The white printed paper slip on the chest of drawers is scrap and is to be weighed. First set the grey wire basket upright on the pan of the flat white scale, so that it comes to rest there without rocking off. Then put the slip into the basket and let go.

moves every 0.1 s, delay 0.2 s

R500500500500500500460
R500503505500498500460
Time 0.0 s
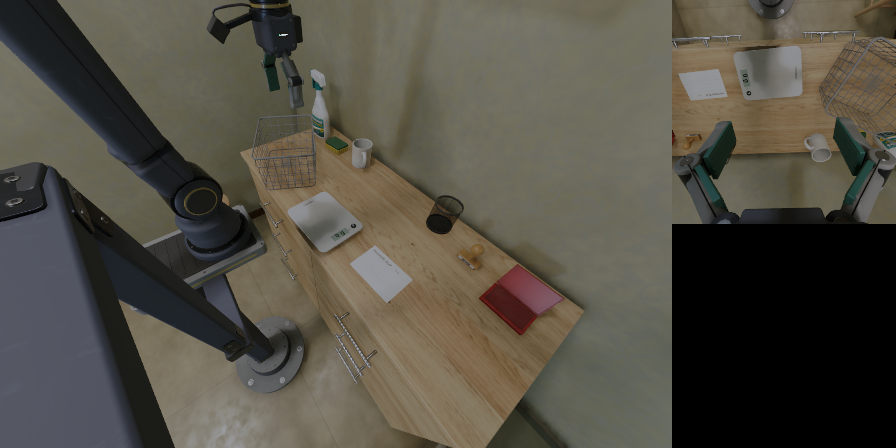C550 R471550374500600500443500582096e425489316

R501507512500495500460
R502512523500491501500
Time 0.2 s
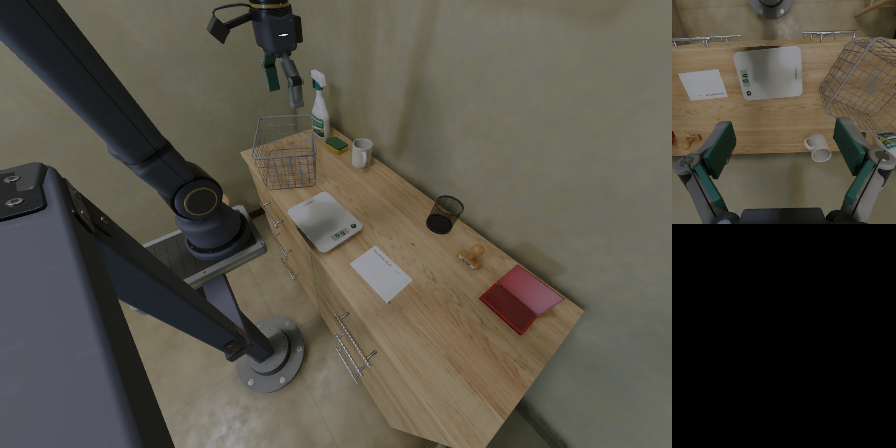C550 R471550375500600500442500582096e425489316

R503518534501487501460
R503523542501483501461
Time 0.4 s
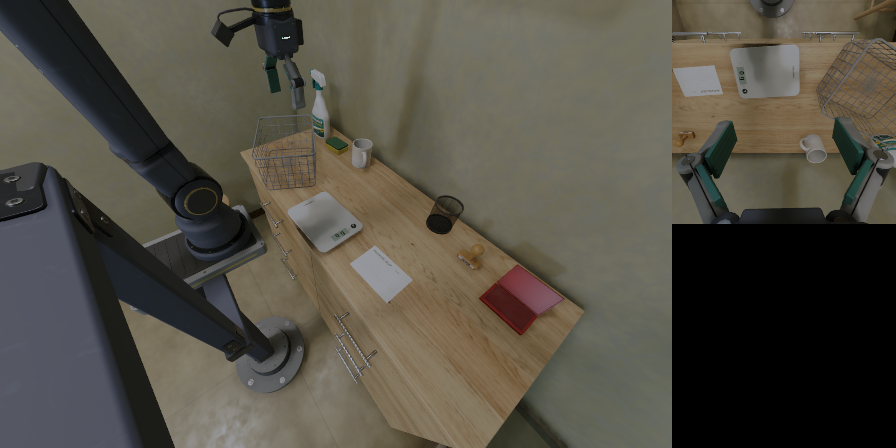C550 R472553380499600500437500578089e428488320

R504526548501481501500
R504528552501480502500
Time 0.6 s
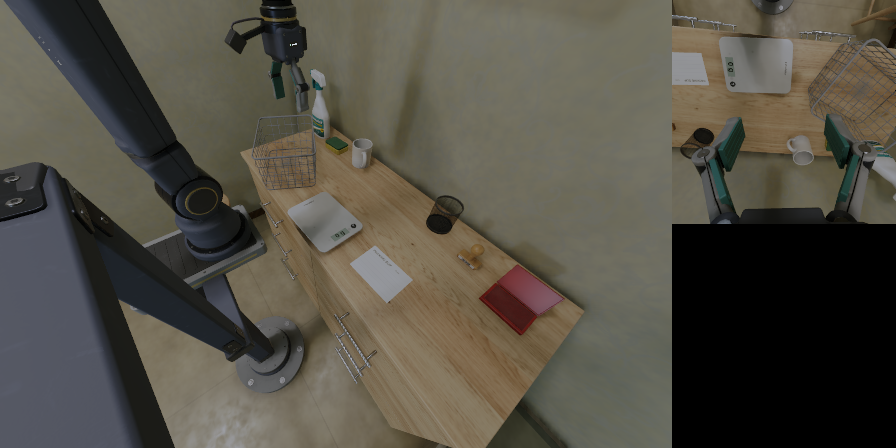C550 R472558389498600500428499569072e434488326

R504529553502479502500
R504529553502479501500
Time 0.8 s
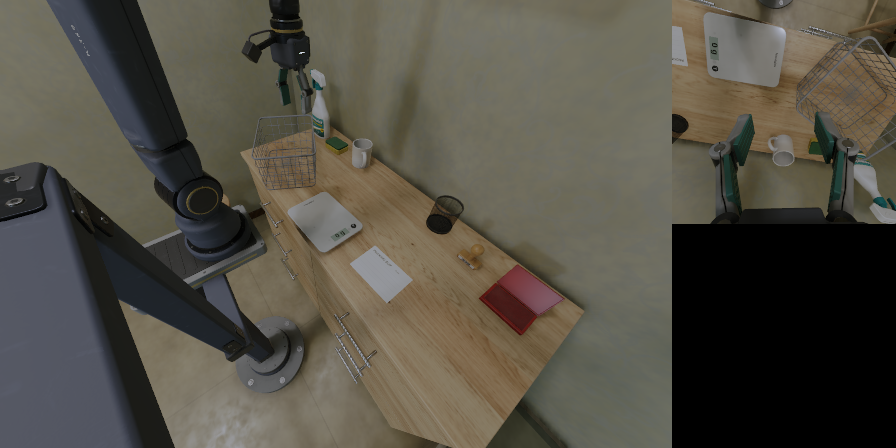C550 R473564400497600500418498558054e441489336

R504529553502479501500
R504529552502479501500
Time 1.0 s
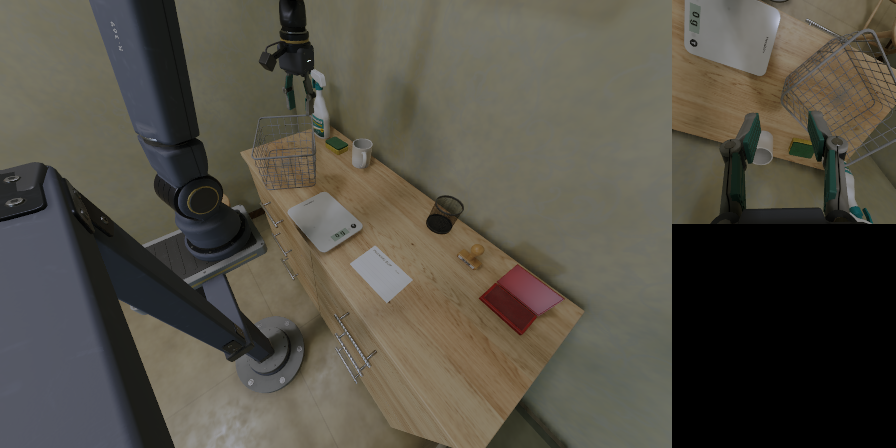C550 R474570412496600500410496544050e447493346

R504530551502480501500
R504531547501480502500
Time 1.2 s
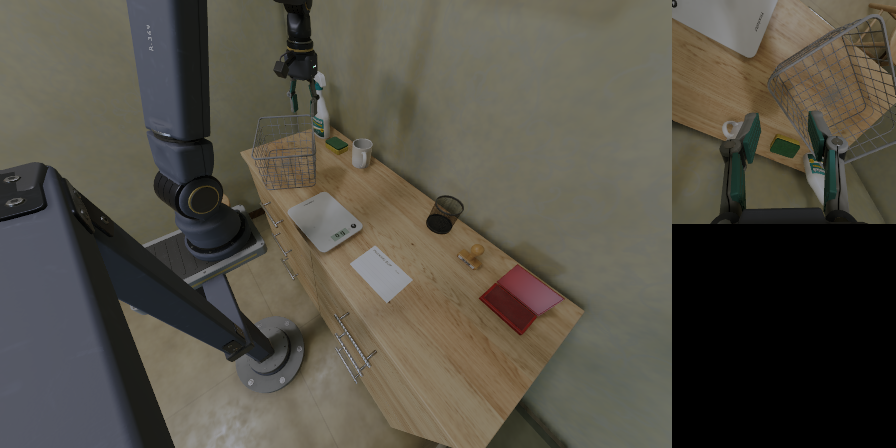C550 R475577423495600500404495529050e453498356

R504532543501481502500
R504531538502483501500
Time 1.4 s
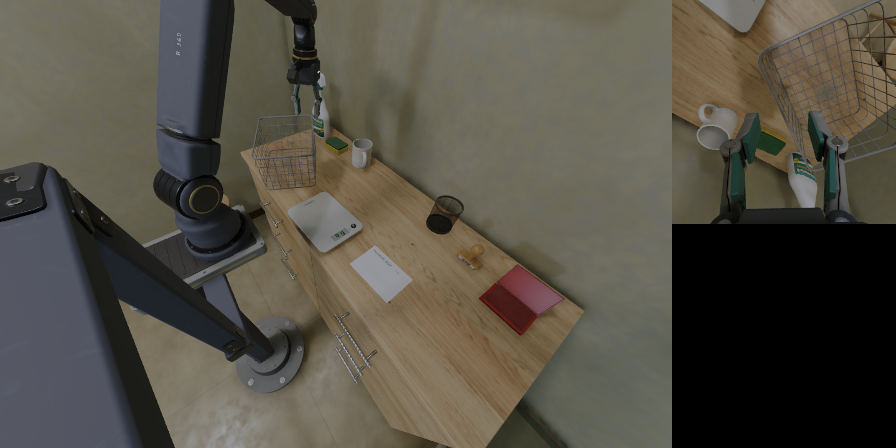C550 R476584433493600499401493514050e458505366

R502529532502485501500
R502523524502488500500
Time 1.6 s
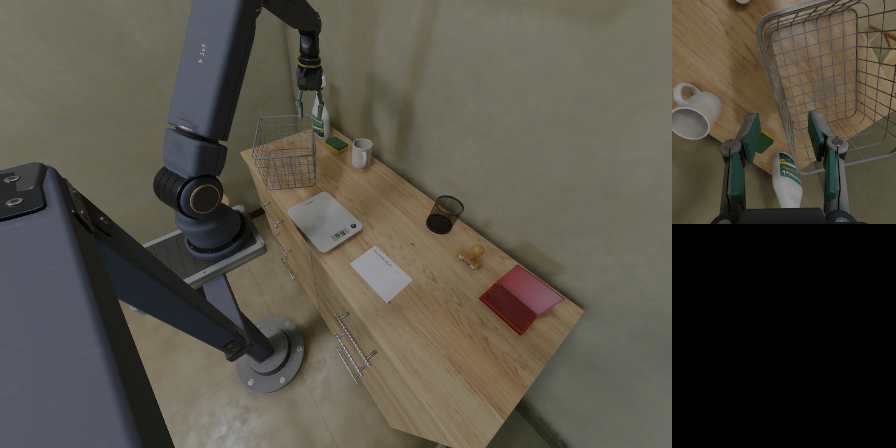C550 R476591442492600499400492501050e461512374

R502516517501492500500
R501509510501495500500
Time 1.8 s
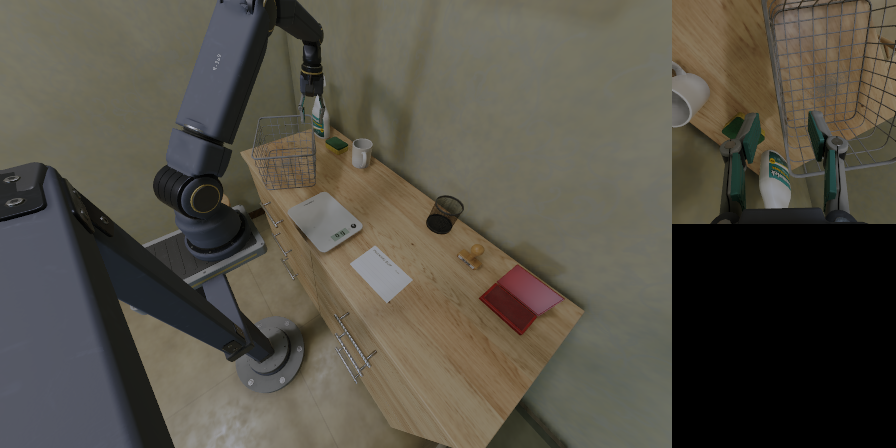C550 R477596447492600499401491492050e463518379

R500504504
hold
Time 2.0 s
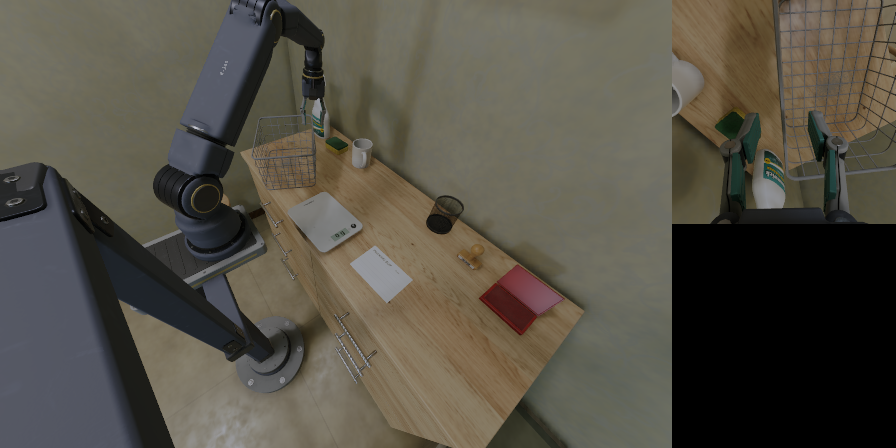C550 R477598450491600498401491488050e463521381

hold
R500500500
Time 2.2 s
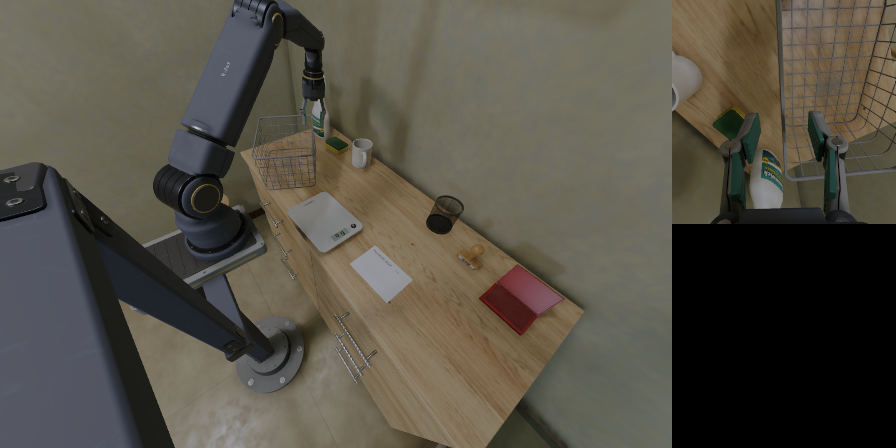C550 R477598450492600499401492487050e463521381

R500506500
R499513500
R498520500
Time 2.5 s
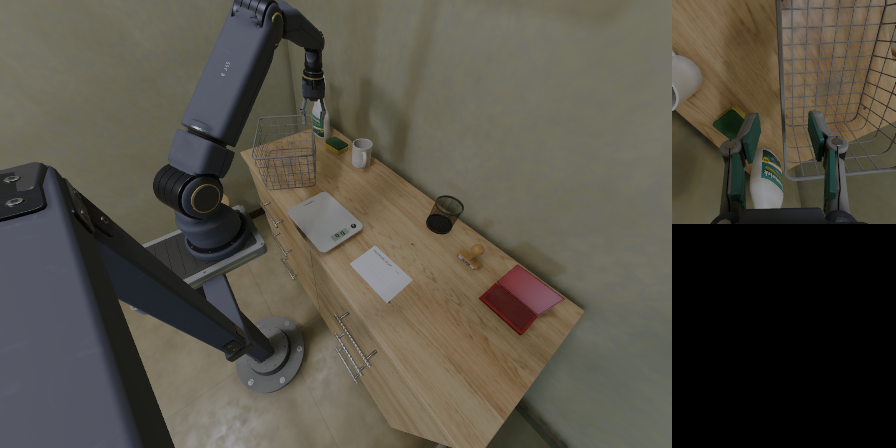C550 R477599450492600499401492487050e464521381

R498526500
R498526499
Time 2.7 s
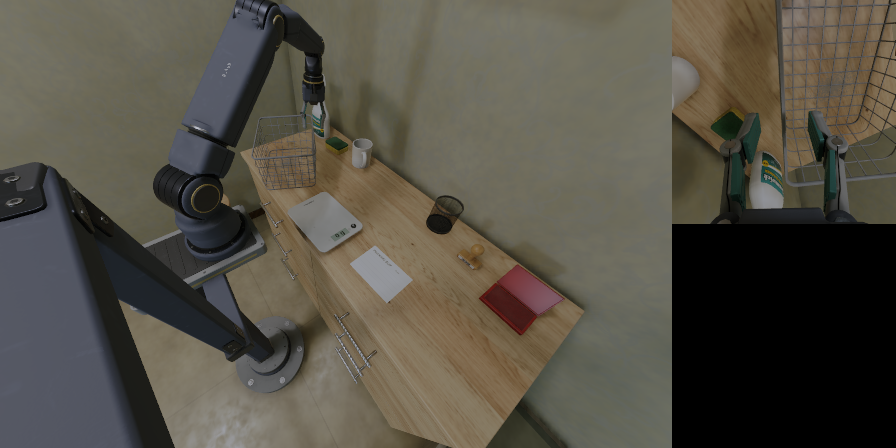C550 R477604450492600499401491487050e464522382

R498523499
R498517500
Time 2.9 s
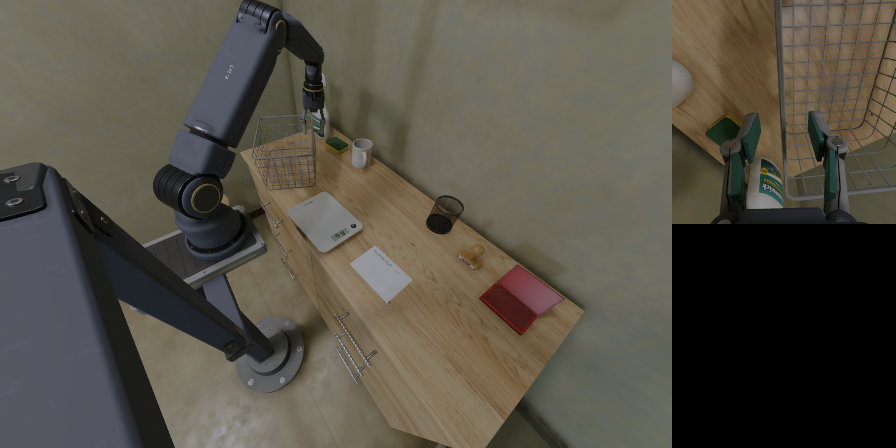C550 R476610450491600499401491487050e464524383

R499511500
hold
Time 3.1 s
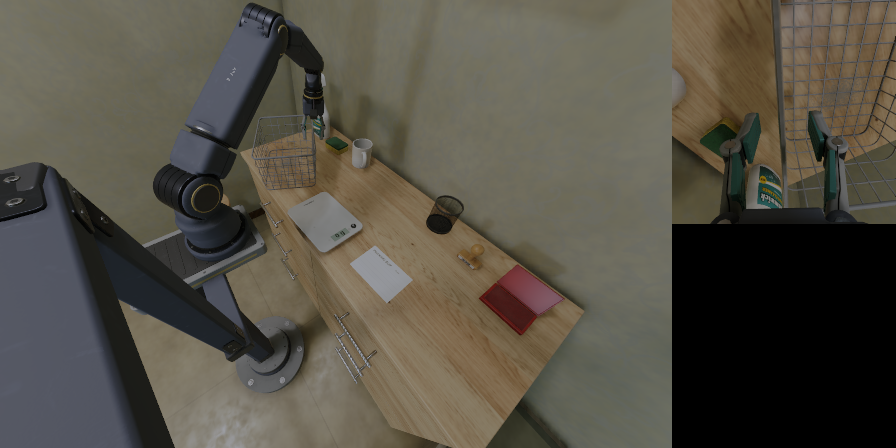C550 R476614450491600499401491487050e465526384

hold
R500500500
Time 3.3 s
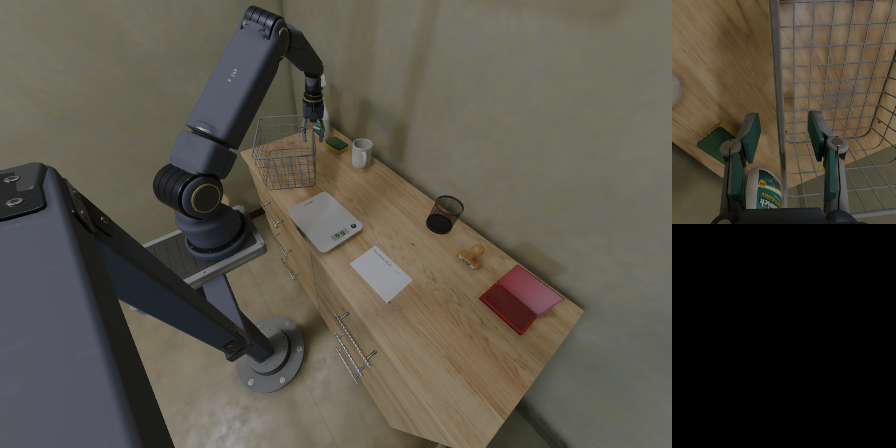C550 R476615450492600499401491487050e465526384

R500500500500500500460
R500500500500500500460
R500500500500500500460
hold
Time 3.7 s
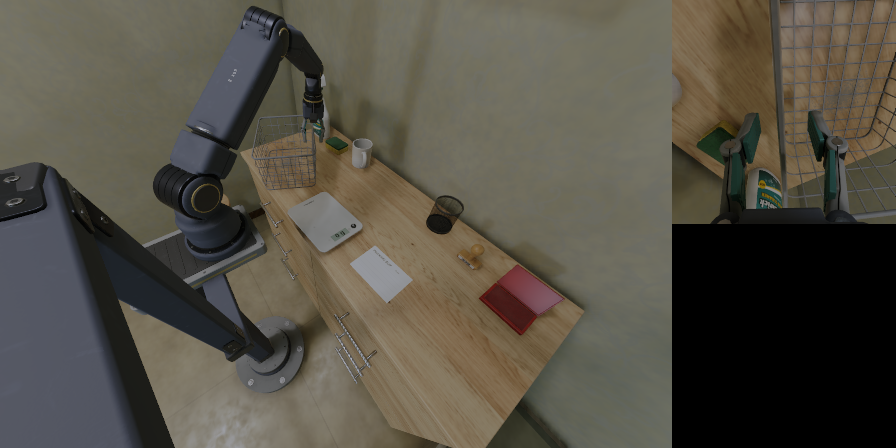C550 R476615450492600499401492487050e465526384

hold
R500500500500500500460
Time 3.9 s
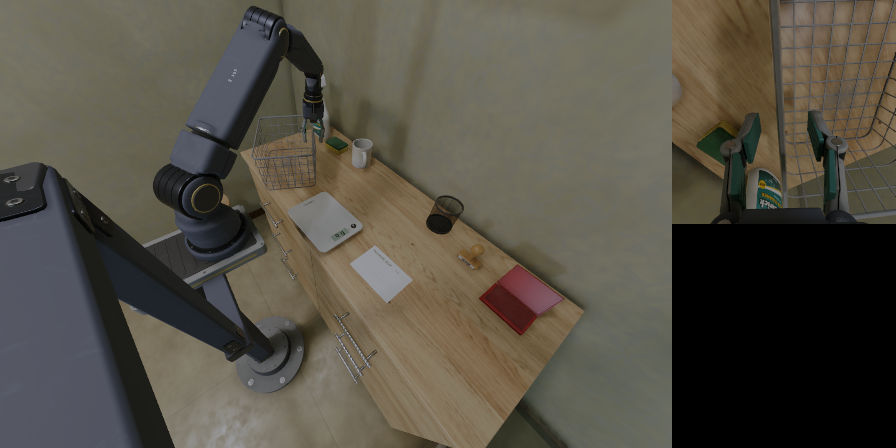C550 R476615450492600499401492487044e465526384

R500500500500500500464
hold
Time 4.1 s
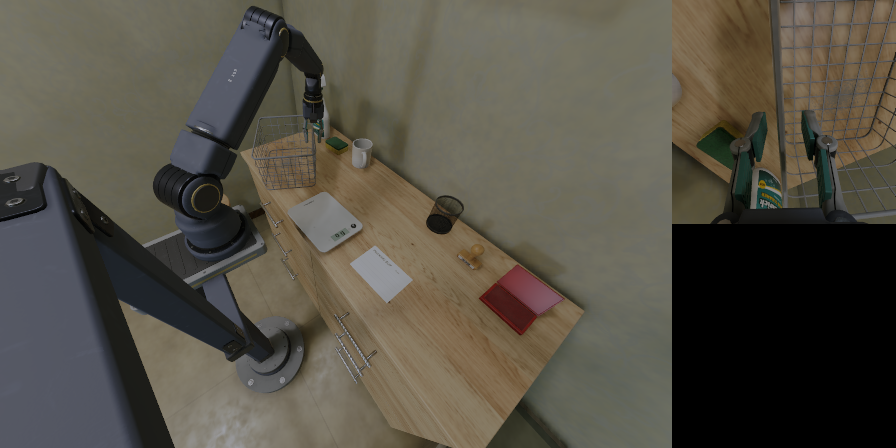C550 R476615450492600499401492487028e465526384

hold
hold
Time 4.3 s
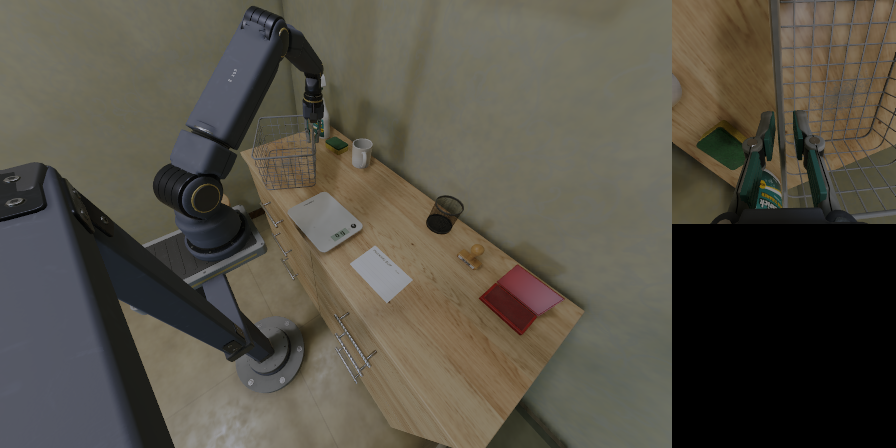C550 R476615450492600499401492487010e465526384

hold
hold
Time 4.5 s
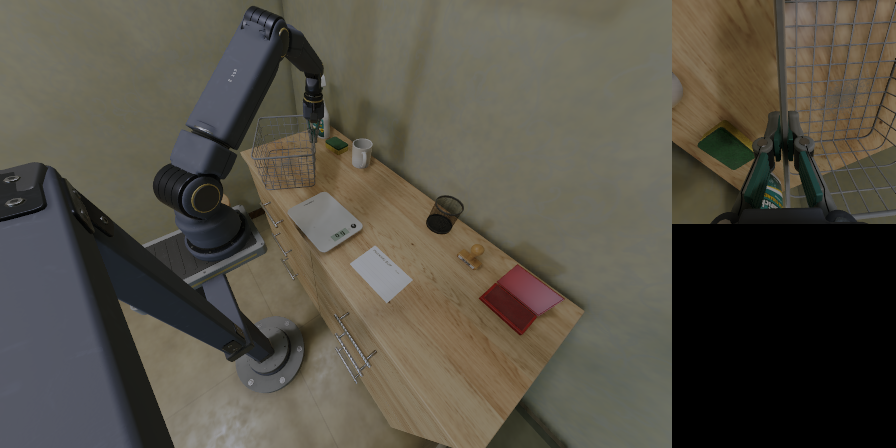C550 R476615450492600499401492488004e465526384

hold
hold
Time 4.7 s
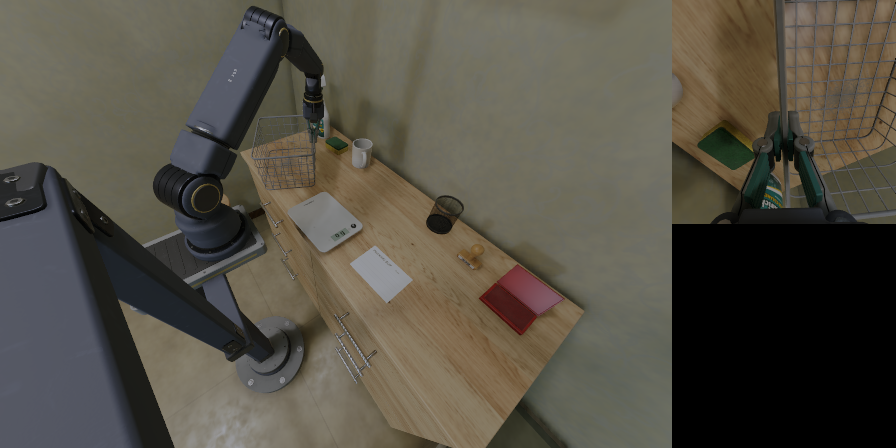C550 R476615450492600499401492487004e465526384

hold
hold
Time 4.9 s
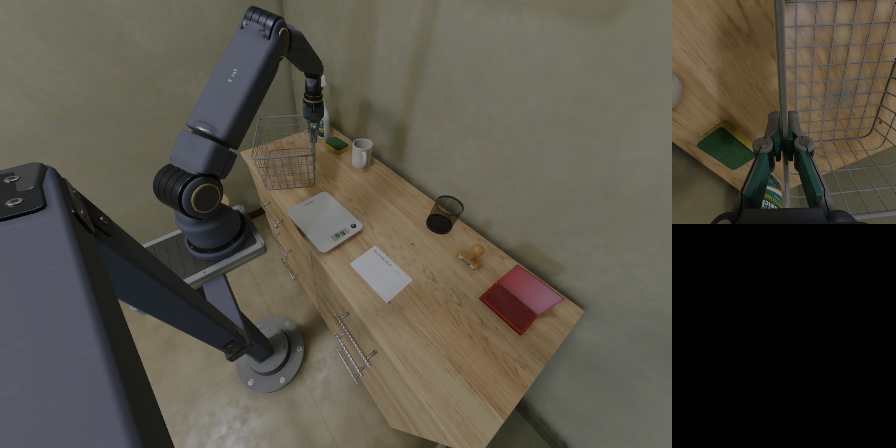C550 R476615450492600499401492487004e465526384

R500494500
R500487500500500501500
R501478500500500502500
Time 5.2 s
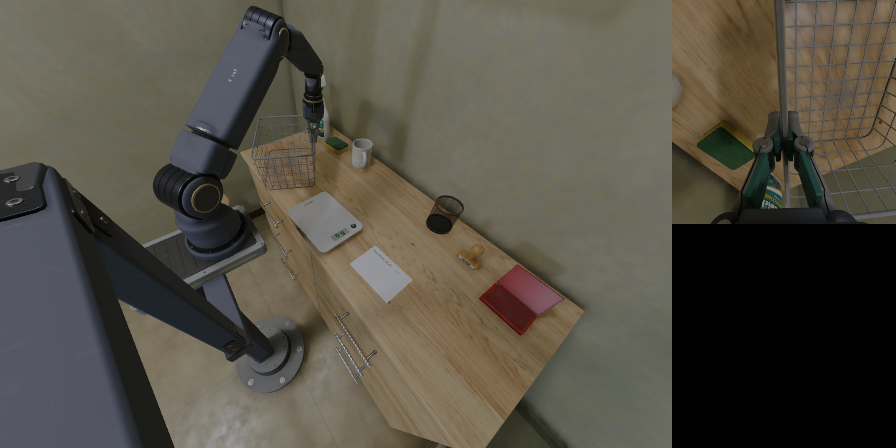C550 R475614450492600499401491487004e465526384

R499473500
R500474500499501503500
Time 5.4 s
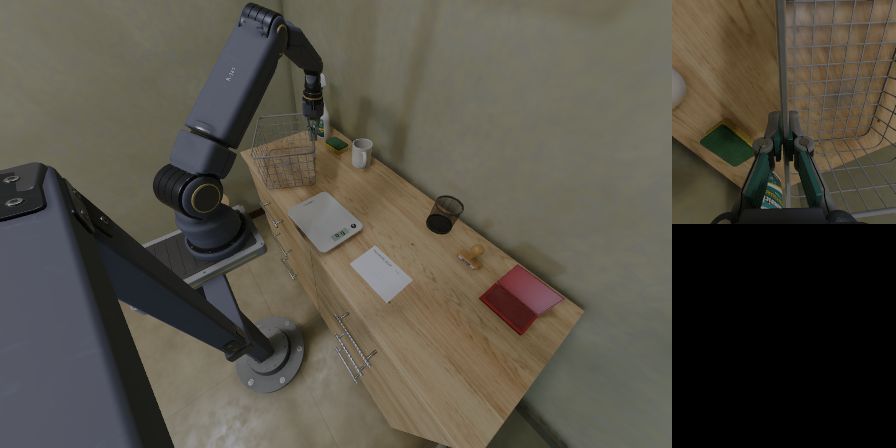C550 R476610450492600499401492487004e464524383

R500481500499501503500
R499489500
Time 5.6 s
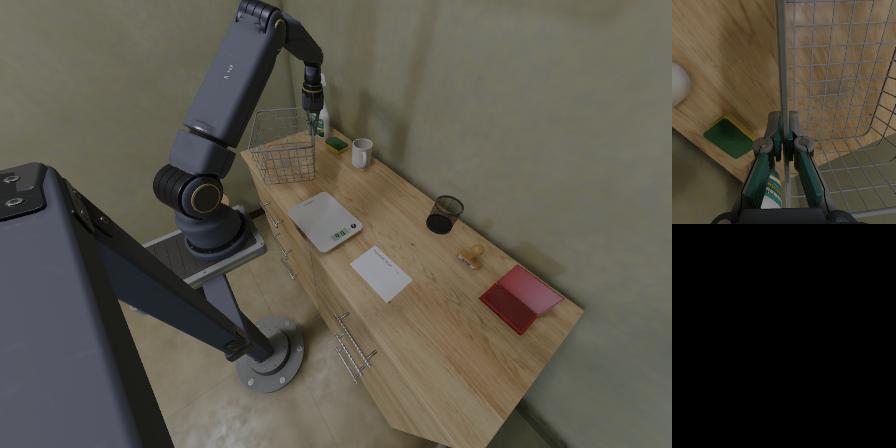C550 R476605450491600498401491488004e464523382

hold
hold
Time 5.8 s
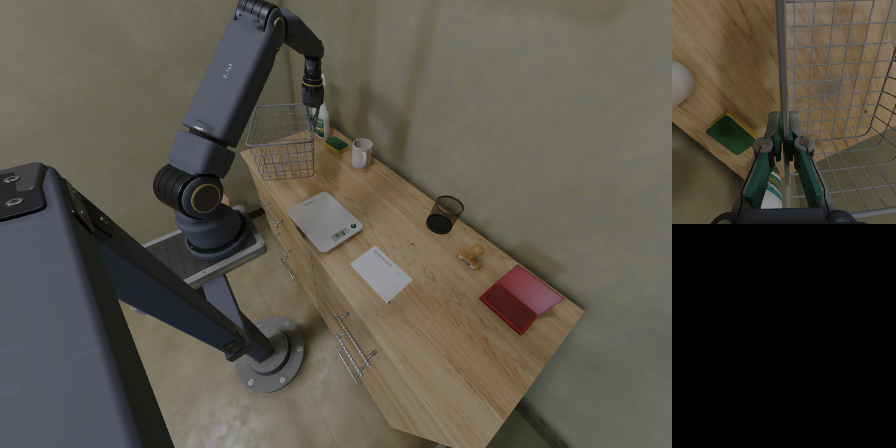C550 R476602450490600498401490488004e464522382

R500499500500500503500
hold
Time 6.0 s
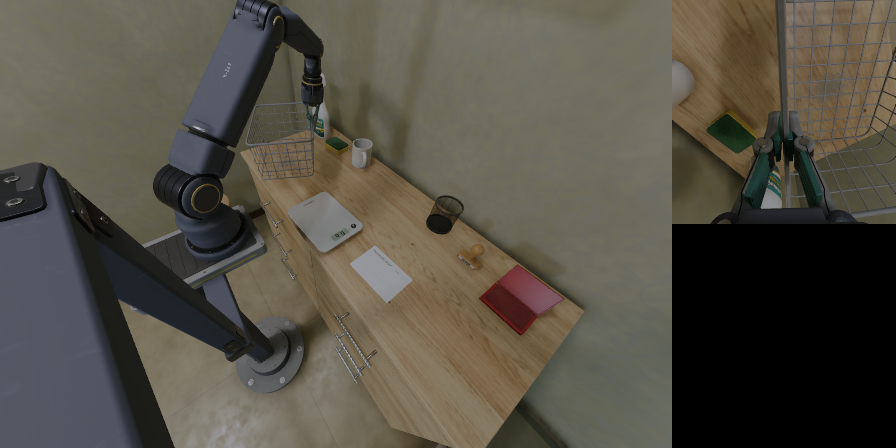C550 R475602450490600499401490488004e464522382

hold
R503497493500501502500
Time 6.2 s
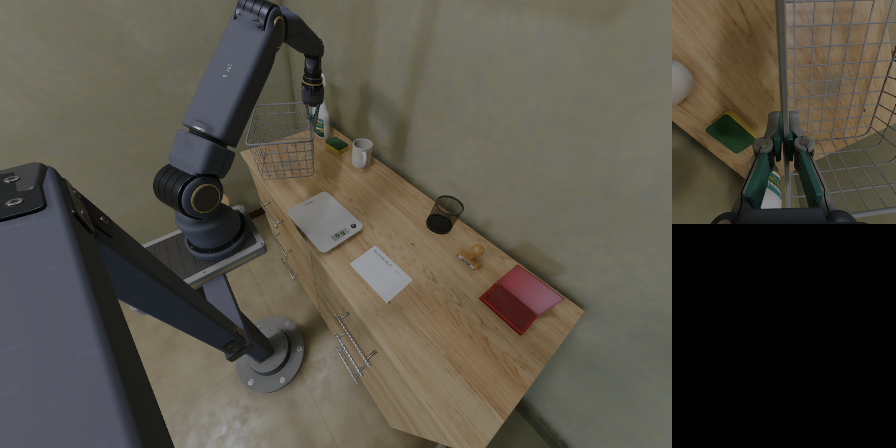C550 R476602450489599499401489488004e464522382

R506496485500502503500
R510496475500503503500
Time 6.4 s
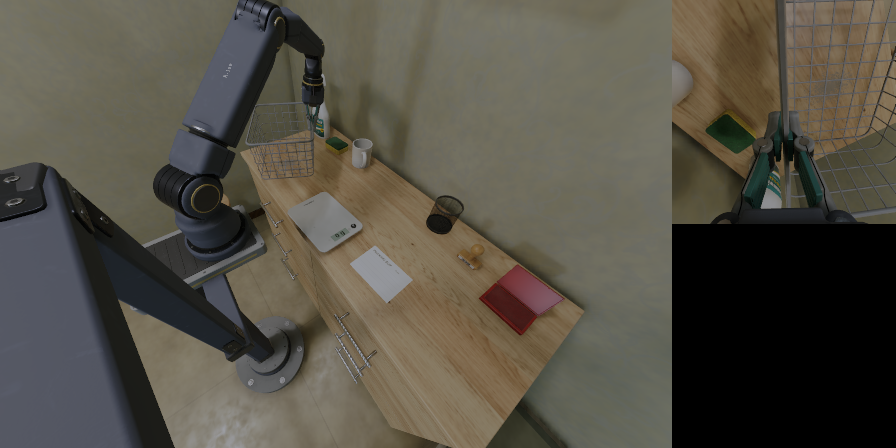C550 R476602449489599499401489489004e464521381

R514496466499505502500
R517497459499506502500
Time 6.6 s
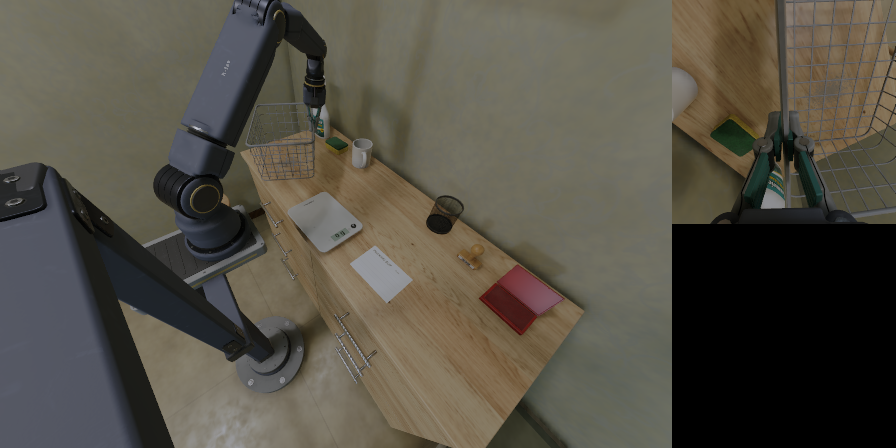C550 R478602444488599500401488491004e466518377

R518498456499506502500
R519499454498506502500
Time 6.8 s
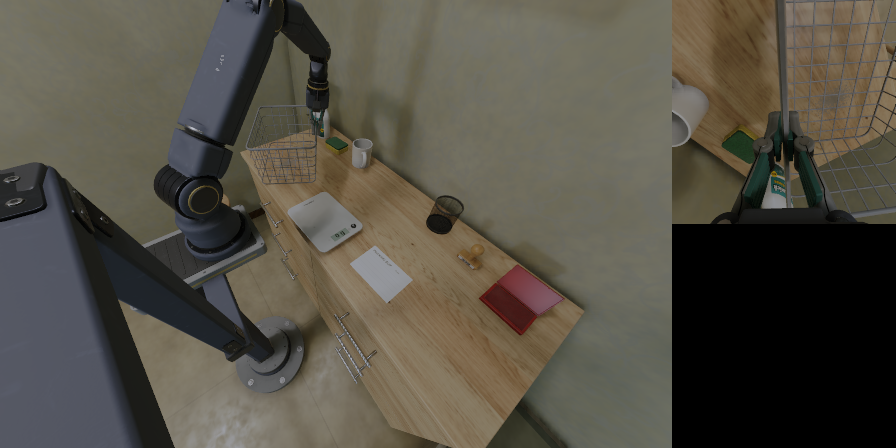C550 R482601435489599501401489496004e466512371

R519498454498506502500
R518498455499506502500
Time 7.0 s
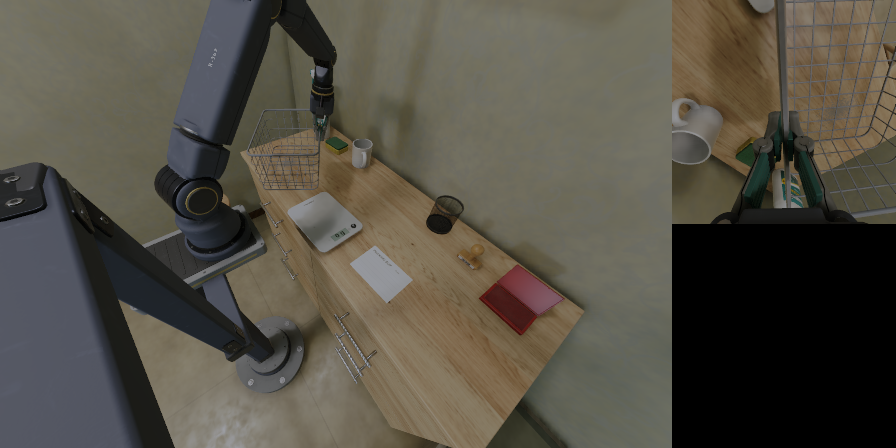C550 R486601425489599501401489500004e467508364

R518499455499507502500
R518499454499507502500
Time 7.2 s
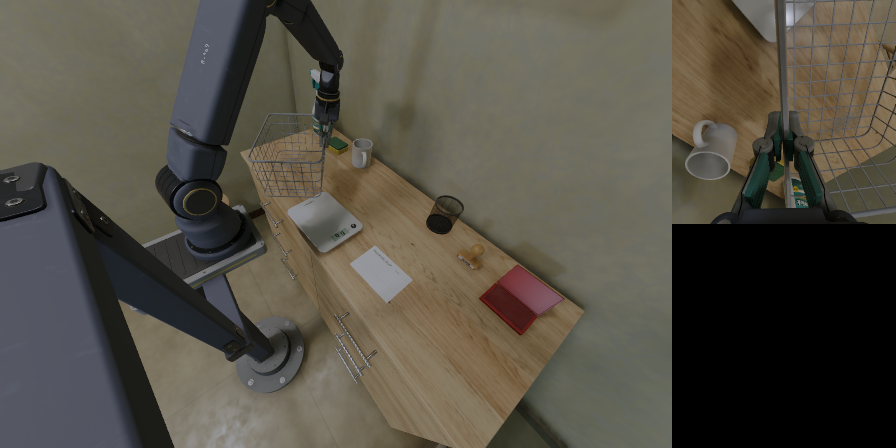C550 R490601415489599501401489505004e467504358

R518498454499506502500
R518498455499506502500
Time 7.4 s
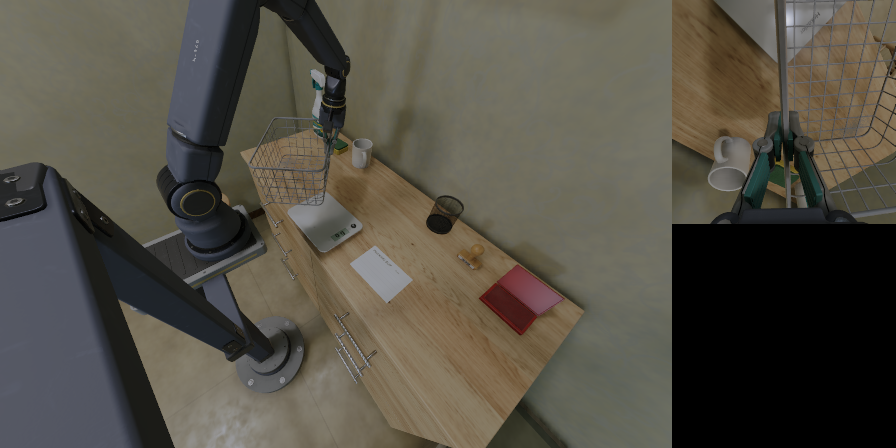C550 R494601405489599502401489511004e467502353

R517499455500507502500
R517499455500507502500
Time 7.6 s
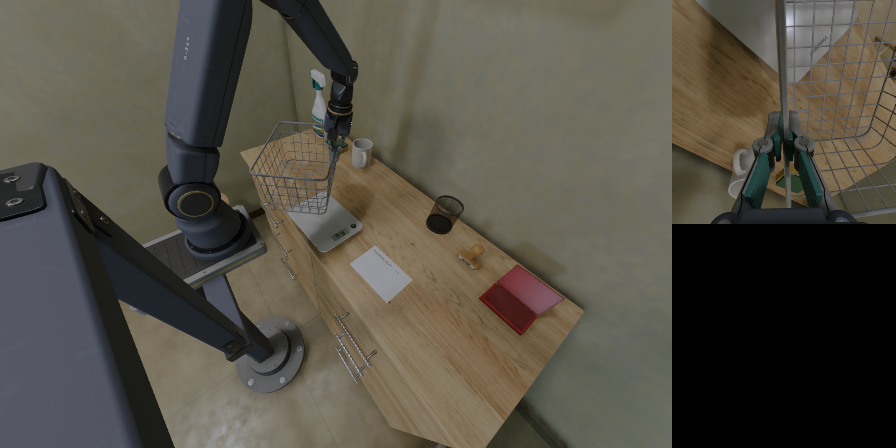C550 R498601395489599502402489515004e467500348

R517499455499506502500
R516501459499506502500
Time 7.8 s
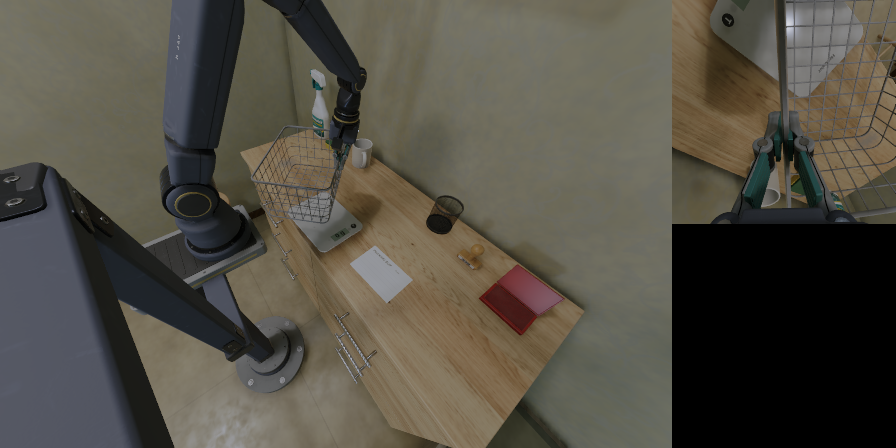C550 R502601385489599503403489520004e467498343

R514503464500506502500
R509505475500504502500
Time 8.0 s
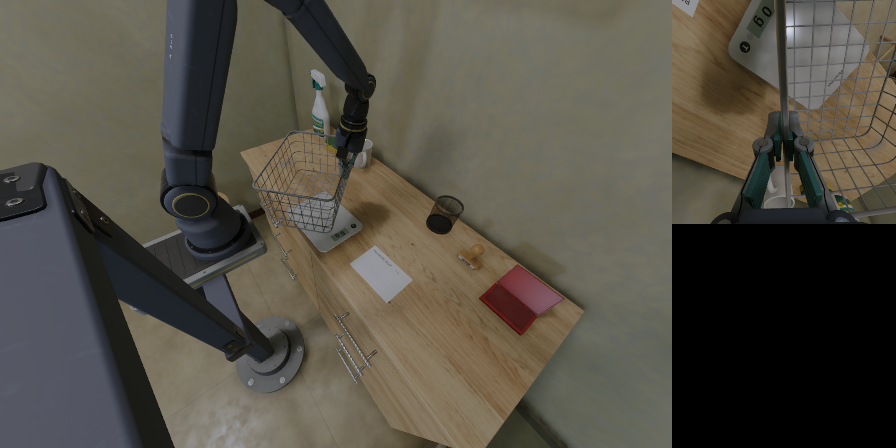C550 R506602375489599503404489525004e467497339

R505506485500502502500
R503503493
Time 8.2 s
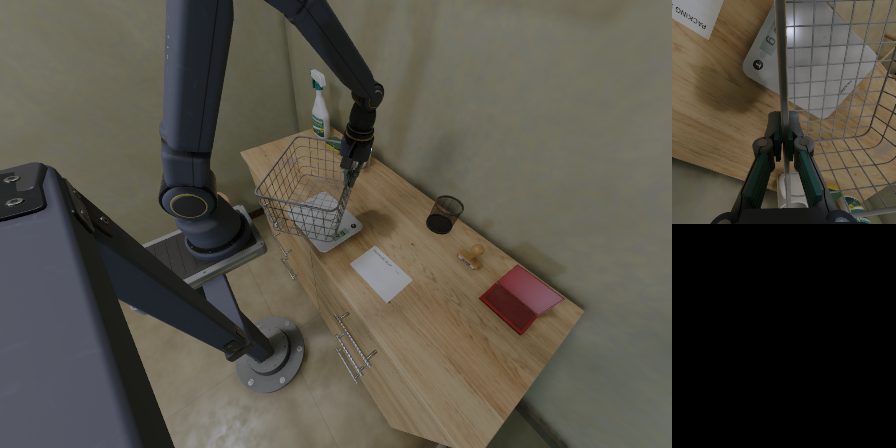C550 R508603369489599503405488528004e467497337

hold
hold
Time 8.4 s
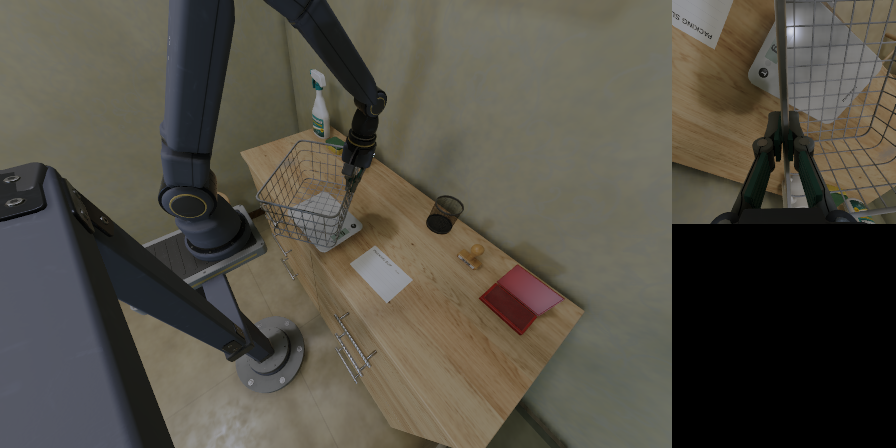C550 R509604367489599503405489528004e468497337

hold
hold
R499503500
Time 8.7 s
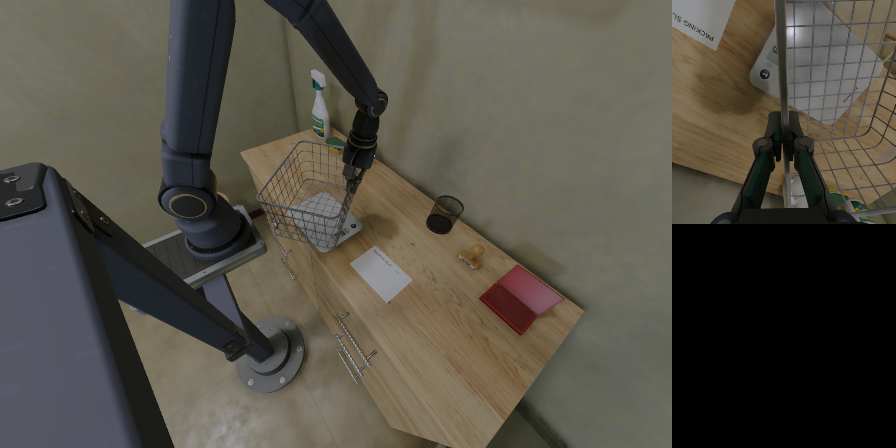C550 R509604367489599503405489528004e468497337

R499508500501501501500
R499511499
R499511499
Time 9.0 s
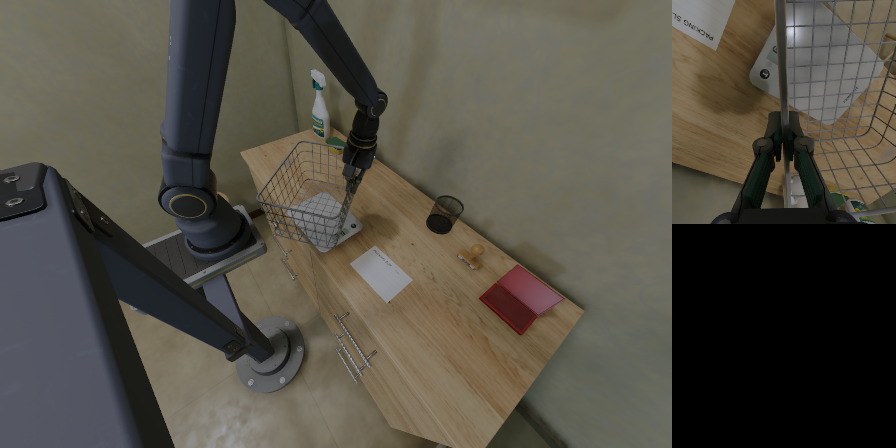C550 R509606367489599503405489529004e469498337

R499508500501500502500
R499506500500500500524
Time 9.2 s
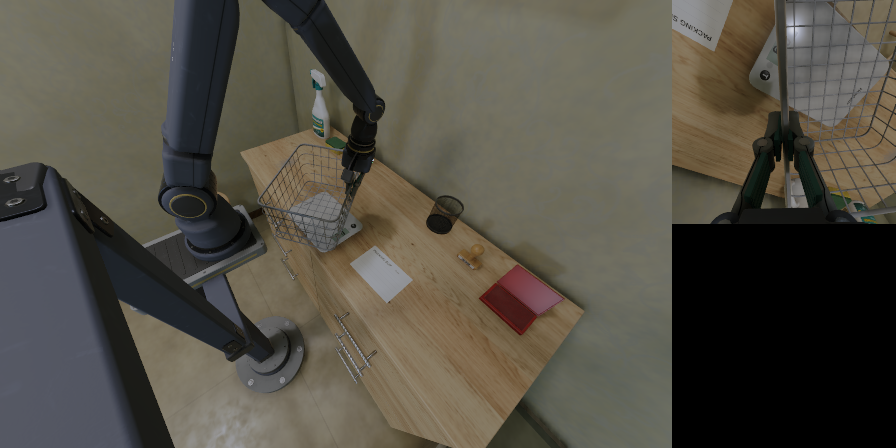C550 R509609367490599503405490529004e471499338

hold
hold
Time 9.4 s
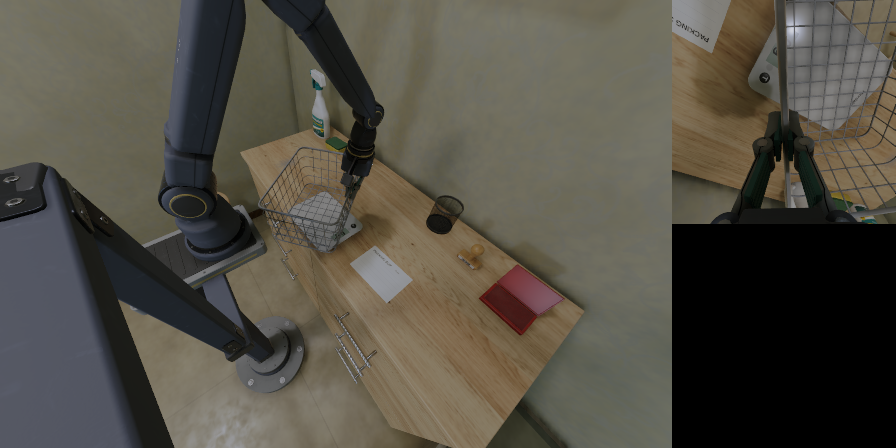C550 R509610367491599504405490529004e471499338

hold
hold
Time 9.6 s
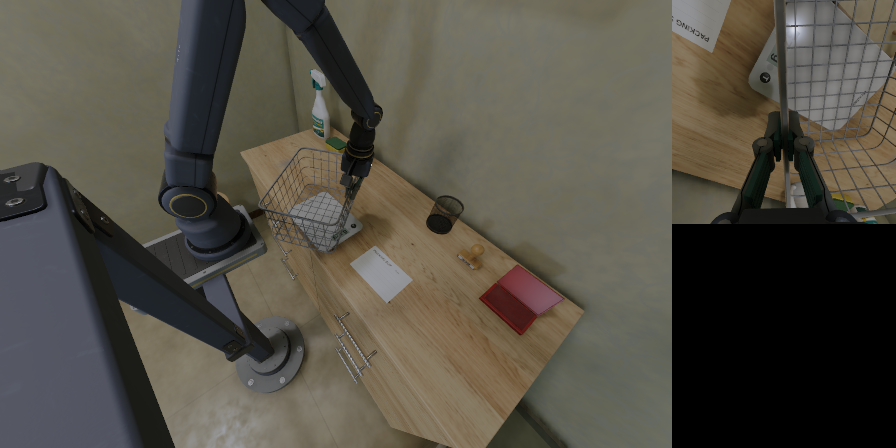C550 R509610367491600503405490529004e471499338

hold
hold
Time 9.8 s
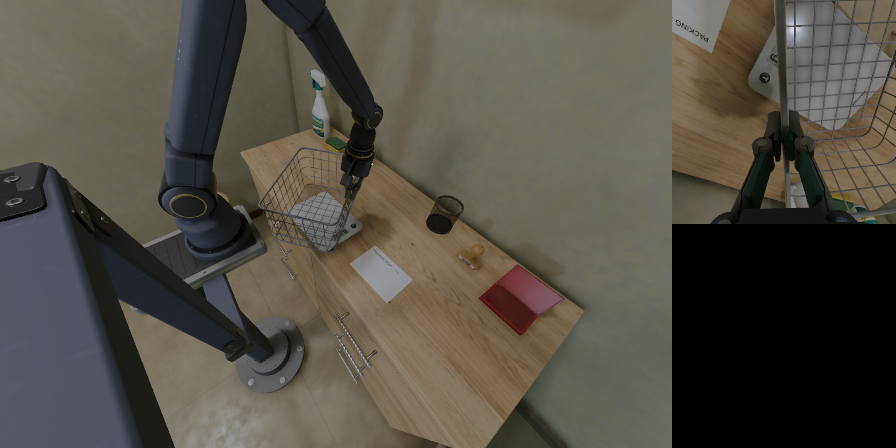C550 R509611367490599503405490529011e471499338

hold
hold
